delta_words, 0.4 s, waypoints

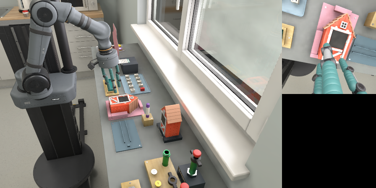R -133 595 884, 13 99 0, 95 -12 -28, 47. Camera 1557, 1 58 81, 100 -1 0

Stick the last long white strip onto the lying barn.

R left 37 up 32 near 21 tipright 9 open 37
